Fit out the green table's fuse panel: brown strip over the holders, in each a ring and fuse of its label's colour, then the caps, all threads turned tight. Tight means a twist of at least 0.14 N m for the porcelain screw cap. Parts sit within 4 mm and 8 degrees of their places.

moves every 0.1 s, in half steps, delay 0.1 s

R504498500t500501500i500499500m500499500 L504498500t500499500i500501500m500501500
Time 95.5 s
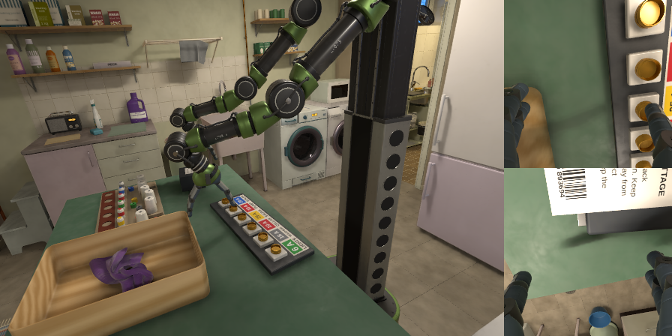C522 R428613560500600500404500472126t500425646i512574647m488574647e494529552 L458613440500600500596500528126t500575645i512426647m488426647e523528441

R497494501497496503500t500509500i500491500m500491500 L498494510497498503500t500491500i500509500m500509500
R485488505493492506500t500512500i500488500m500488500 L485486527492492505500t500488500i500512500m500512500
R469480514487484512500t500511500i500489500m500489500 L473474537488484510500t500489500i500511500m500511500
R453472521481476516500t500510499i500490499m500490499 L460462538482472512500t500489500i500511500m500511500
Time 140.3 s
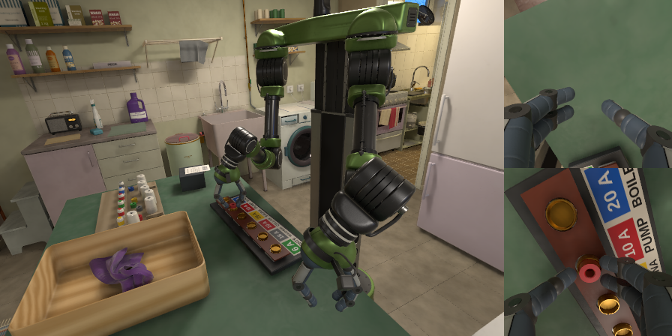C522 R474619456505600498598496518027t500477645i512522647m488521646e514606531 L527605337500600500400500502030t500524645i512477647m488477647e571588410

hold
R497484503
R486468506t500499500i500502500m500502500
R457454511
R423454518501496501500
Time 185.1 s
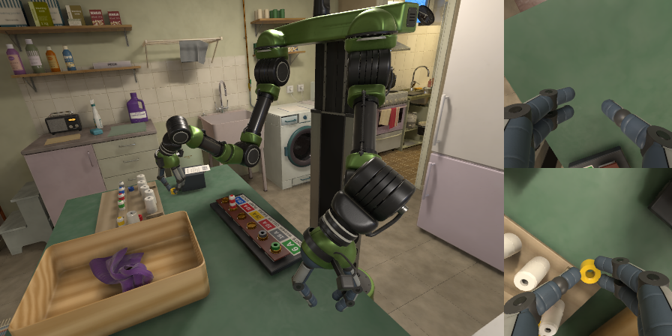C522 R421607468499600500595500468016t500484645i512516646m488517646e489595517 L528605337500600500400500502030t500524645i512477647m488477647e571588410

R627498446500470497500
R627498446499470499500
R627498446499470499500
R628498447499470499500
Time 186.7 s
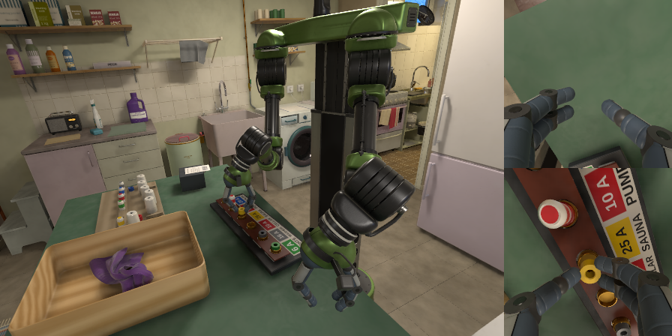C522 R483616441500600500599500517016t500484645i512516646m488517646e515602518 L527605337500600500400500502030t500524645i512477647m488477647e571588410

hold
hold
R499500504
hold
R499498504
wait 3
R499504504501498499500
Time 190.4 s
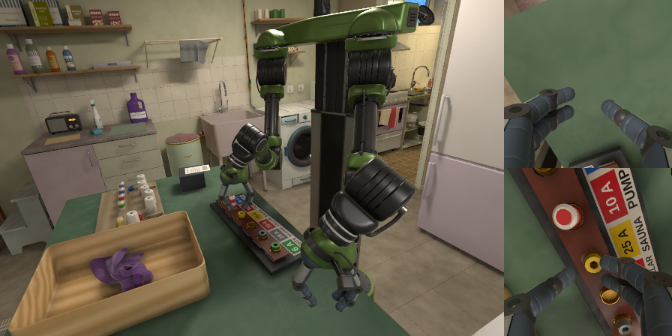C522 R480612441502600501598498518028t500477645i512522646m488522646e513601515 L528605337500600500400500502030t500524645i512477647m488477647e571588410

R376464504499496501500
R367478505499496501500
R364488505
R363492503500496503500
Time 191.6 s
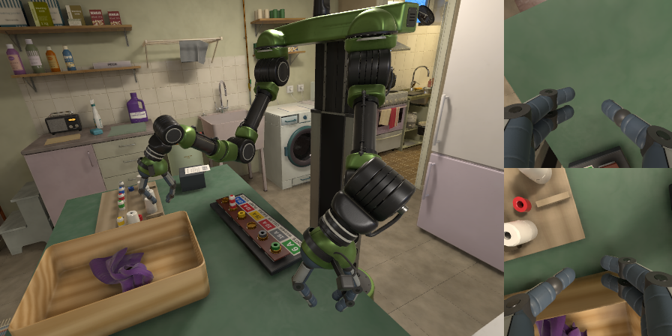C522 R414602441501600501597498524028t500477645i512522646m488522646e481584505 L527605337500600500400500502030t500524645i512477647m488477647e571588410

R364496505497496503500
R367502505497496503500
R381518504499496501500
R401534503
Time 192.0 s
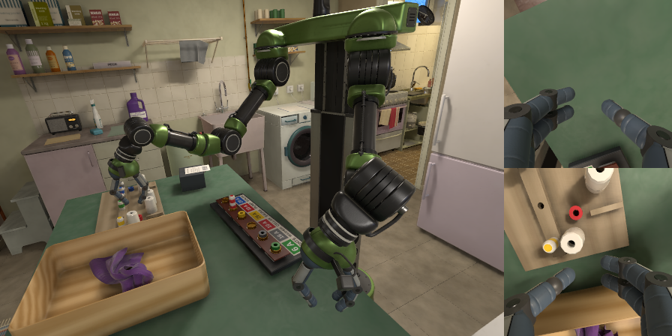C522 R391602442501600501596499526028t500477645i512522646m488522646e468572502 L527605337500600500400500502030t500524645i512477647m488477647e571588410

R435544502
R466542501
R490528502
R500514503
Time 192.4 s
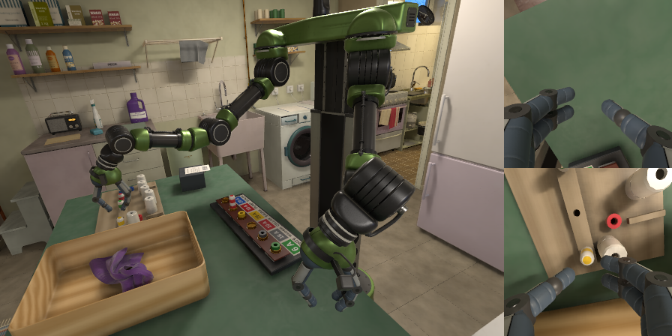C522 R377608442501600501596499528028t500477645i512522646m488522646e460563502 L527605337500600500400500502030t500524645i512477647m488477647e571588410

hold
R501500501499500501500
hold
hold
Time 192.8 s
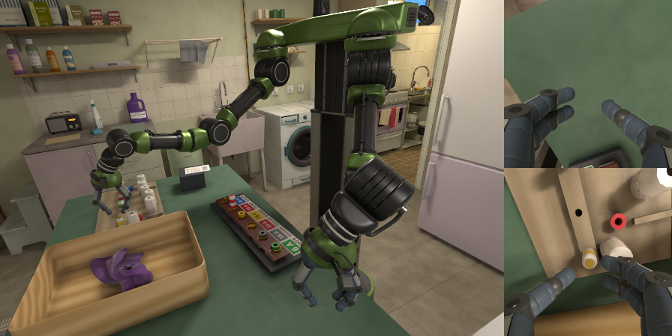C522 R377610442500600500596500528028t500477645i512522646m488522646e460563502 L528605337500600500400500502030t500524645i512477647m488477647e571588410

R499486510
R494476521
R481472550500508500500
R467478579500514500500
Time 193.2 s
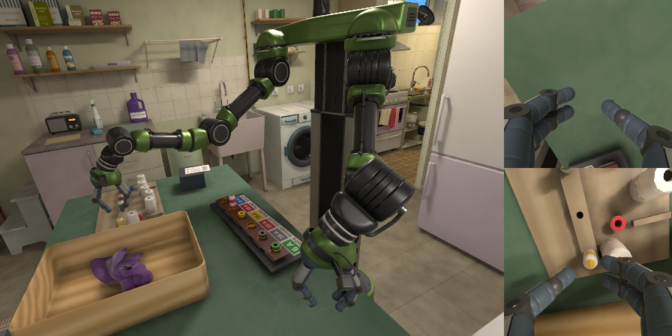C522 R376608443500600500596500528028t500477645i512522646m488522646e460563502 L527605337500600500400500502030t500524645i512477647m488477647e571588410

R454486605500522500500
R449496616500524500500
R449504616500524500500
R454510605500522500500
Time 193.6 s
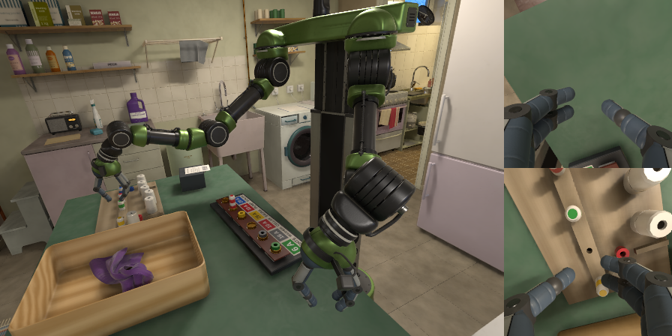C522 R368606460500600500599500516028t500477645i512522646m488522646e457566509 L527605337500600500400500502030t500524645i512477647m488477647e571588410

R469518578500516500500
R482524549
R494520524
R498510511500500500500
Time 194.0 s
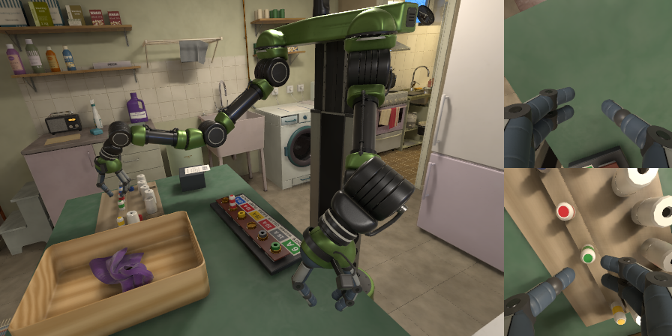C522 R363609472500600500600500507028t500477645i512522646m488522646e455568515 L527605337500600500400500502030t500524645i512477647m488477647e571588410

hold
R501498501
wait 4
R504498501
hold
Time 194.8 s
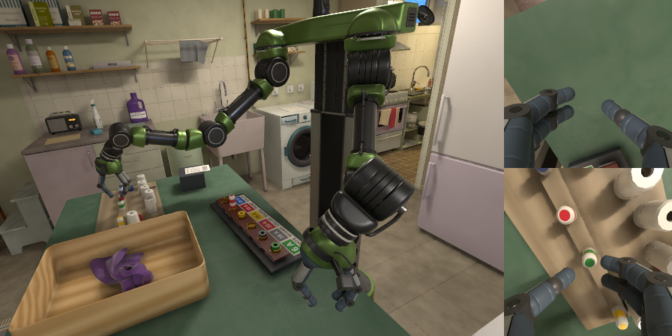C522 R363610473500600500600500507028t500477645i512522646m488522646e455569516 L527605337500600500400500502030t500524645i512477647m488477647e571588410

hold
hold
R500512503
R500526503
R500542503
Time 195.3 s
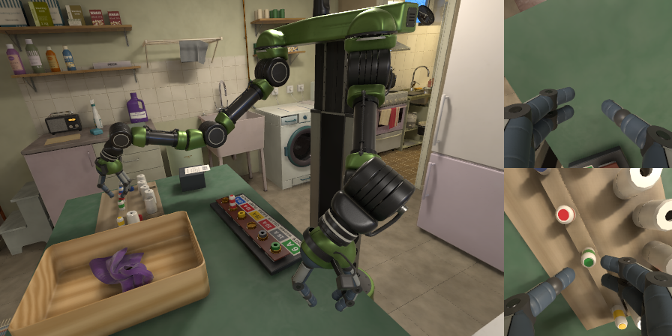C522 R363611472500600500600500507028t500477645i512522646m488522646e455569516 L527605337500600500400500502030t500524645i512477647m488477647e571588410

R500550503t500503500i500497500m500497500
R502546504t500502500i500498500m500498500
R503536503t500502500i500498500m500497500
R503520503t500502500i500499500
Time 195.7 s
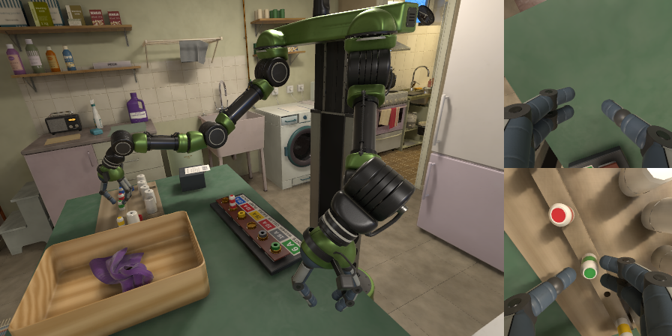C522 R363618473500600500600500507025t500478645i512521646m488520646e456570516 L527605337500600500400500502030t500524645i512477647m488477647e571588410

Rt500505498i500496499m500496499
Rt500501500i500499500m500499500
Rt500504499i500497499m500497499
Rt500502502i500497501m500496501
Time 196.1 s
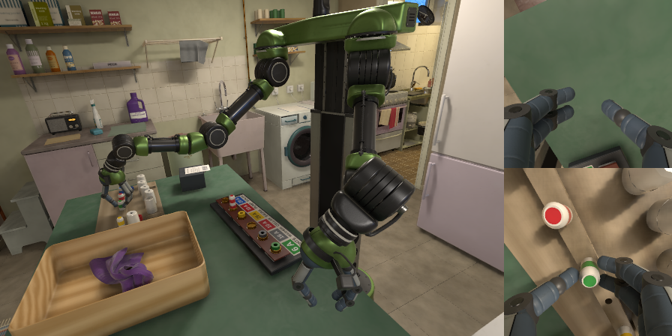C522 R363621473500600500600500507020t500481644i512519646m488518646e456570516 L527605337500600500400500502030t500524645i512477647m488477647e571588410

Rt500503501
Rt500503501i500497501
Rt500499500i500495500m500501500
Rt500502499i500498499m500498499
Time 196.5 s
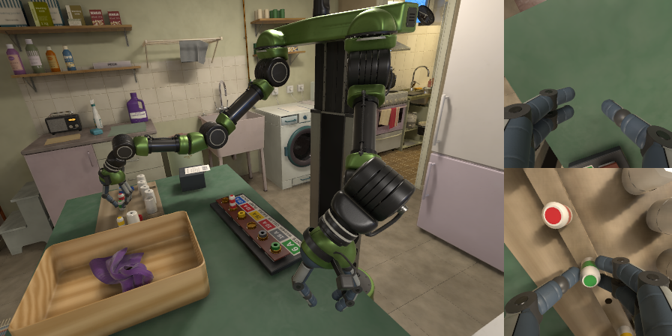C522 R363621473500600500600500507015t500484646i512516647m488515647e456570516 L527605337500600500400500502030t500524645i512477647m488477647e571588410

Rt500506498i500496498m500495498
Rt500508497m500494498
Rt500506498m500495499
R501496501t500506498i500496499
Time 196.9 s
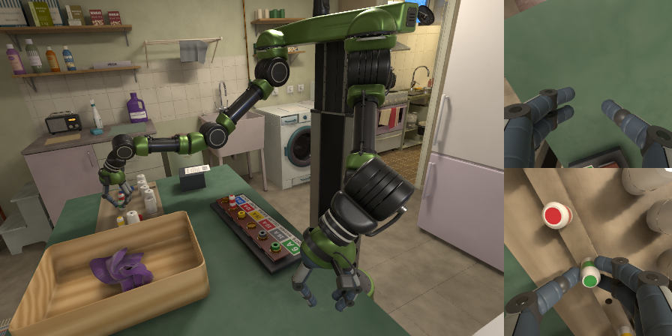C522 R363621473500600500600500507013t500485645i512515646m488514647e456570516 L527605337500600500400500502030t500524645i512477647m488477647e571588410

R501490501m500495498
R501474501
R503456503i500495498
R504428501
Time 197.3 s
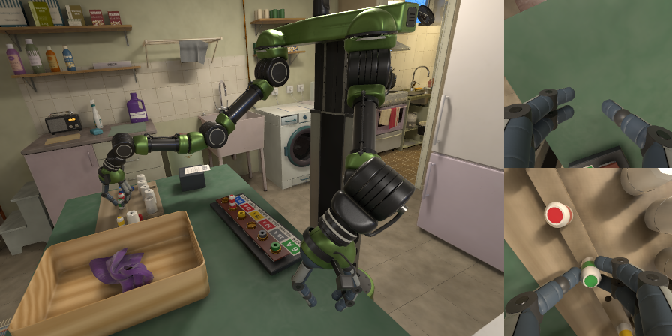C522 R363619472500600500600500507013t500485645i512516647m488514647e456570516 L527605337500600500400500502030t500524645i512477647m488477647e571588410

R511408500m500494498
R536398485t500506498
R565406468
R596430453
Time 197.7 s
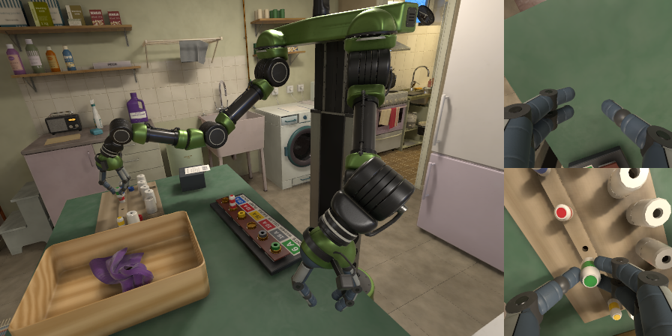C522 R366604471500600500600500507013t500485645i512515646m488514646e456569515 L527605337500600500400500502030t500524645i512477647m488477647e571588410

R613454444t500508497i500494498
R622474439m500493498
R624486438
R627492438t500508497
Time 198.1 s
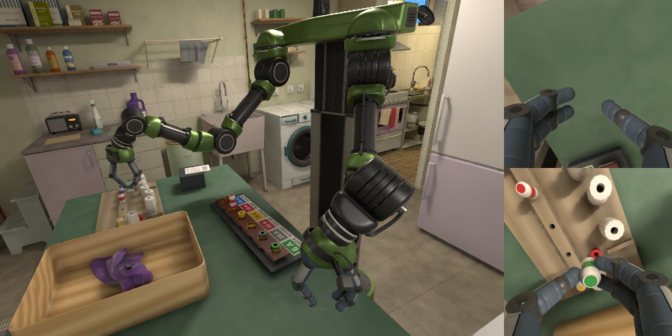C522 R384596461500600500600500507012t500485645i512515646m488514646e464575511 L528605337500600500400500502030t500524645i512477647m488477647e571588410

R627492438
R627492438
R627492438
R625492439
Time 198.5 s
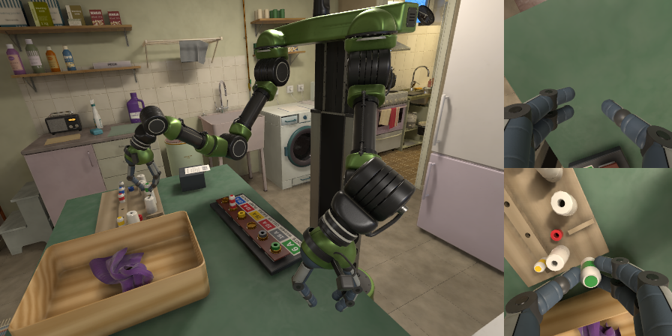C522 R405595450500600500600500507012t500485645i512515646m488514647e475581506 L527605337500600500400500502030t500524645i512477647m488477647e571588410

R624492438
R624492438
R624492438
R625490439
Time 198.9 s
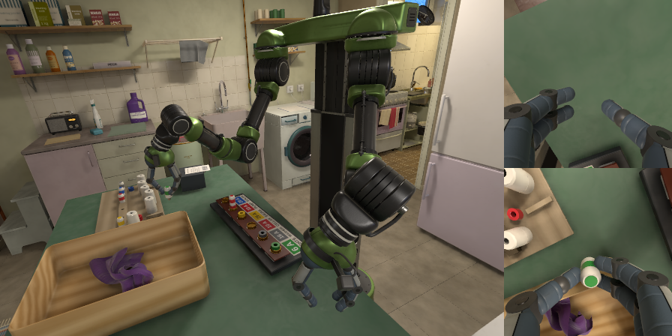C522 R427594439500600500600500507012t500485645i512515646m488514647e485584502 L528605337500600500400500502030t500524645i512477647m488477647e571588410

R627490438
R627490438
R624490438
R624490438
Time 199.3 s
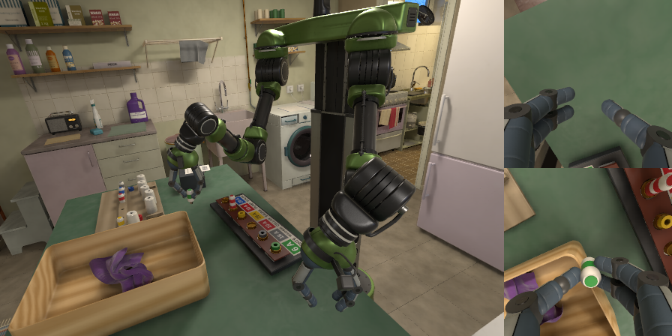C522 R448593428500600500600500507012t500485645i512515646m488514647e495584496 L528605337500600500400500502030t500524645i512477647m488477647e571588410

R624492438
R625492439
R625492439
R625490439
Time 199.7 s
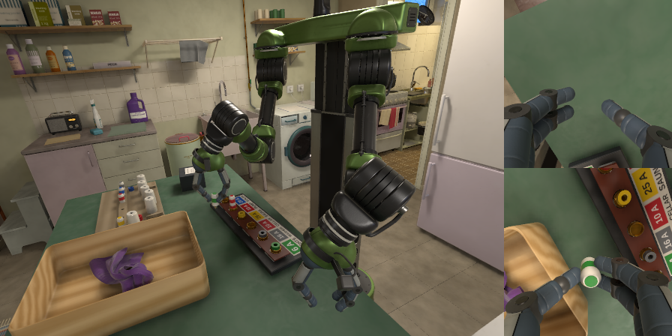C522 R469592417500600500600500507012t500485645i512515646m488514647e504582490 L527605337500600500400500502030t500524645i512477647m488477647e571588410

R625490439
R625494439
R622500439
R618520441
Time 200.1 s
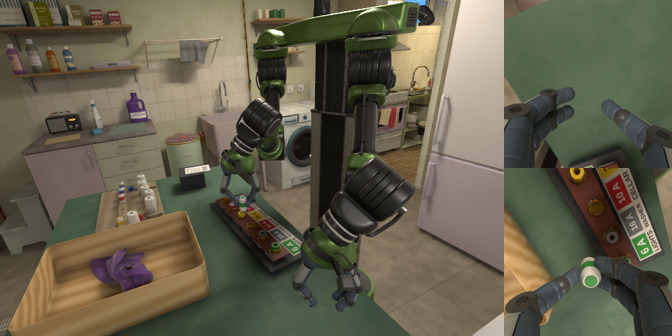C522 R490591406500600500600500507012t500485645i512515646m488514647e514578484 L528605337500600500400500502030t500524645i512477647m488477647e571588410

R609542448
R578570463
R546586480
R520582494m500492497
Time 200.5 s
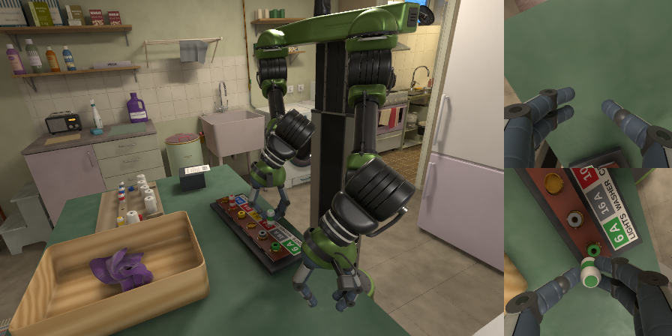C522 R507598397500600500600500507012t500485645i512515646m488514647e523573480 L528605337500600500400500502030t500524645i512477647m488477647e571588410

R506562500
R500536503
hold
hold
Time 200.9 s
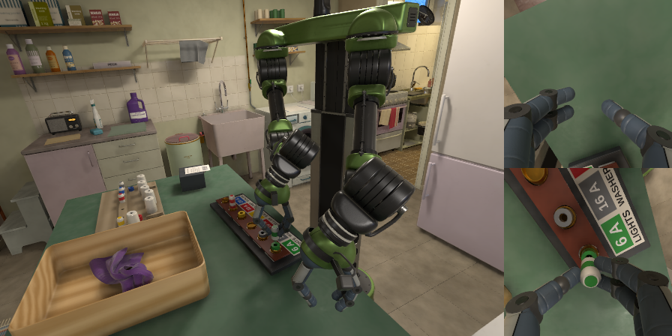C522 R508609397500600500600500507012t500485645i512515646m488514647e524576482 L527605337500600500400500502030t500524645i512477647m488477647e571588410

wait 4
R499498504
hold
hold
hold
R500502503498500496500
R500508503497500494500
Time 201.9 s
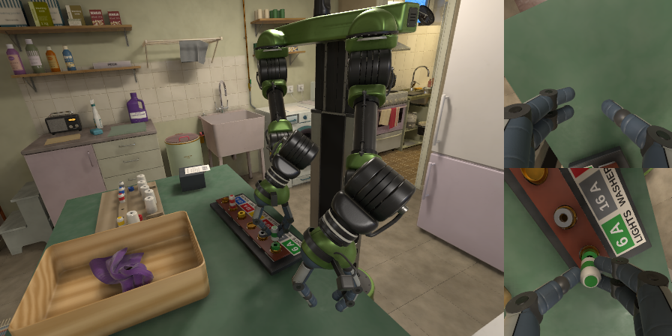C522 R508609397500600500600500507012t500485645i512515646m488514646e524576482 L528605337500600500400500502030t500524645i512477647m488477647e571588410

R500516503497500494500
R500520503
R500520503
R502516504
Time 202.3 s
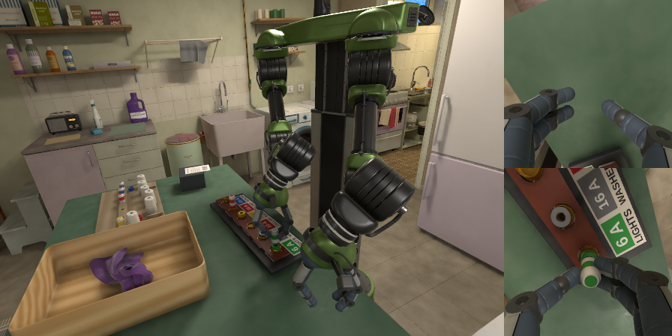C522 R508611397503600499600497507012t500485645i512515646m488514646e523577483 L527605337500600500400500502030t500524645i512477647m488477647e571588410

R500510503
hold
R500500503
hold
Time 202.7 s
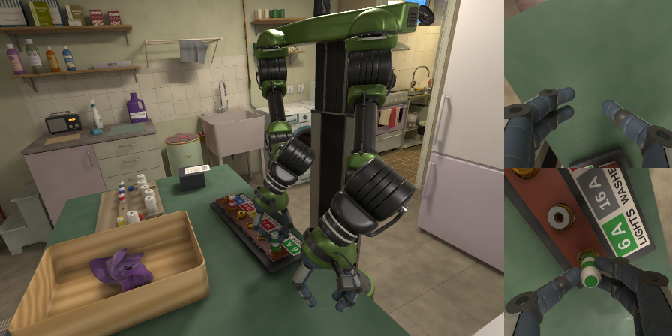C522 R508614397503600499600497507012t500485645i512515646m488514646e523578483 L528605337500600500400500502030t500524645i512477647m488477647e571588410

hold
R500496503t500504499i500497499m500496499
Rt500499500i500499500m500499500
R500494503t500498500i500502500m500502500
R500492503t500497500i500503500m500503500
R500478503t500497500i500504500m500504500
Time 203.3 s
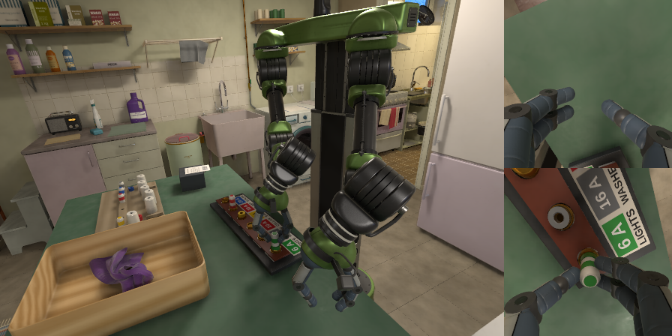C522 R508614397503600499600497507015t500483645i512516646m488515647e523578483 L528605337500600500400500502030t500524645i512477647m488477647e571588410

R499460504t500496500i500505500m500506500
R488434513t500496500i500503500
R470420527t500496500i500503500m500504500
R442426547500502500500
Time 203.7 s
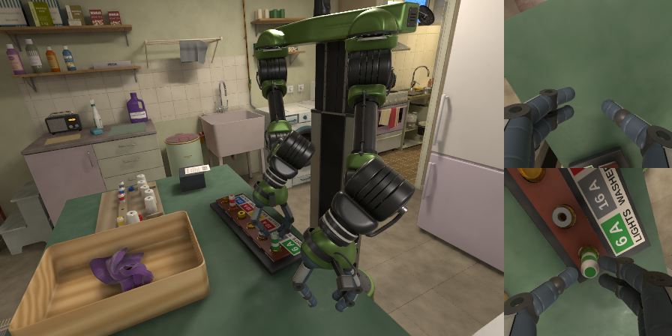C522 R507608397503600498600497507024t500479645i512521646m488520647e523577482 L528605337500600500400500502030t500524645i512477647m488477647e571588410

R416444567
R395470580
R388488585500502500500
R387500586
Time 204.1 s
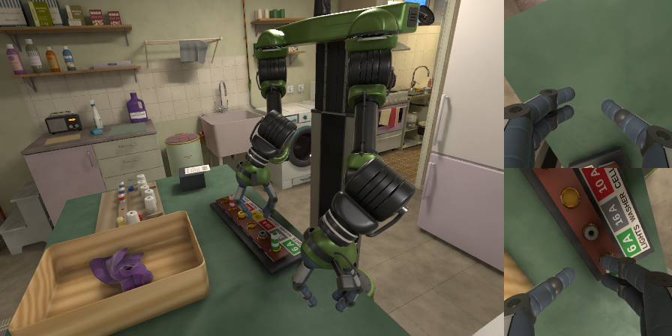C522 R495598406503600498600497507028t500477645i512522647m488522647e517580486 L528605337500600500400500502030t500524645i512477647m488477647e571588410

R388504587501504501500
R388506587
R388506587
R387506586501502501500
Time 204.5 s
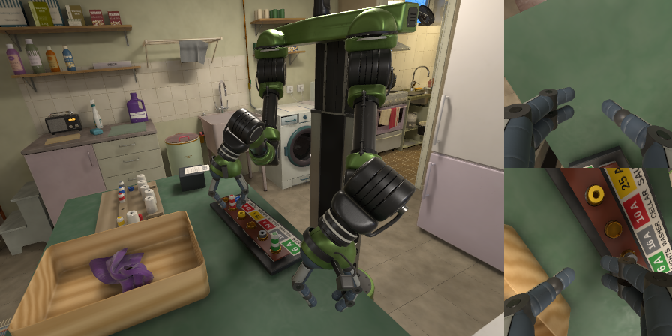C522 R476598420503600498600497505028t500477645i512522647m488522647e509587494 L527605337500600500400500502030t500524645i512477647m488477647e571588410

R387506586
R387506586501502501500
R388506587
R388506587501502501500
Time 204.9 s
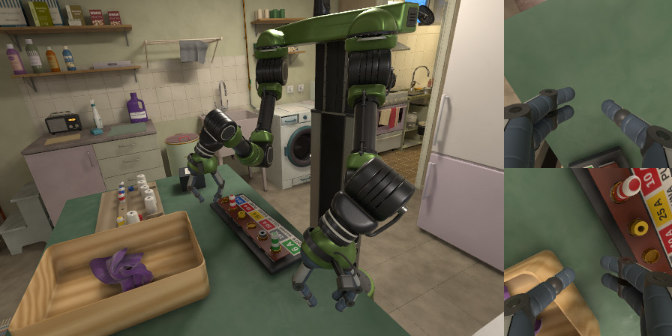C522 R457600434503600499600497504028t500477645i512522647m488522647e501591502 L527605337500600500400500502030t500524645i512477647m488477647e571588410

R388506587
R388506587
R387506586499502501500
R387504586500504503500
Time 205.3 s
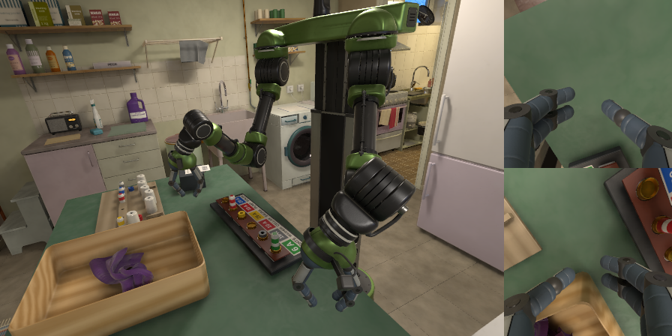C522 R438601449503600499600497503028t500477645i512522647m488522647e493593509 L528605337500600500400500502030t500524645i512477647m488477647e571588410

R387504586
R388504587
R388506587500502500500
R388506587
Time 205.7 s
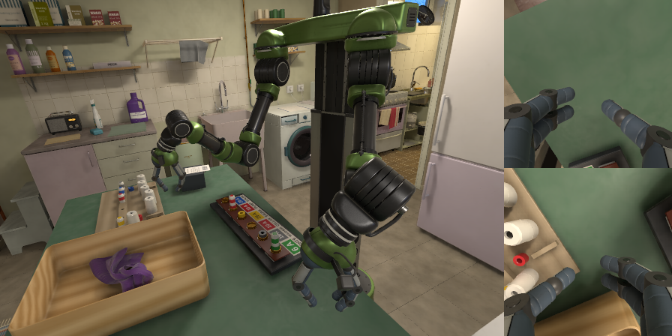C522 R418602463502600499600498502028t500477645i512522647m488522647e486593516 L527605337500600500400500502030t500524645i512477647m488477647e571588410

R387506586500502503500
R387506586500502503500
R387506586
R388506587501502501500
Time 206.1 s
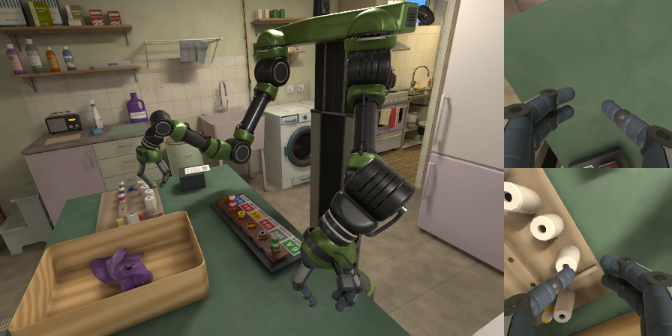C522 R399603477502600499600498501028t500477645i512522647m488522647e477590521 L527605337500600500400500502030t500524645i512477647m488477647e571588410

R388504587
R388504587500504503500
R388504587
R387506586
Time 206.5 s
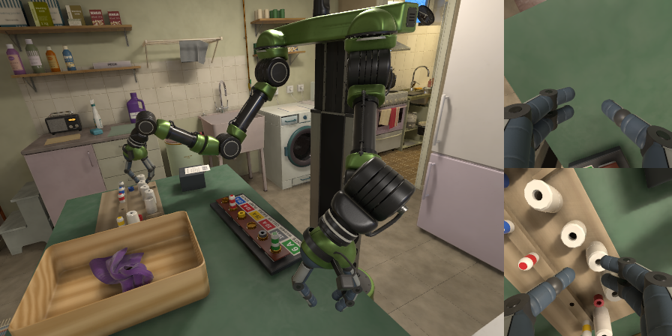C522 R380604491502600500600498499028t500477645i512522647m488522647e467586526 L527605337500600500400500502030t500524645i512477647m488477647e571588410

R388506587
R390506586501502501500
R391506584
R397510579500504503500
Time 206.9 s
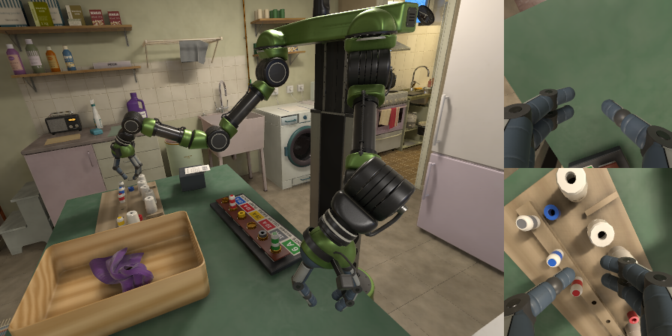C522 R361606506502600500600498498028t500477645i512522647m488522647e455577531 L527605337500600500400500502030t500524645i512477647m488477647e571588410

R409514571
R434522553
R459524533
R482518516
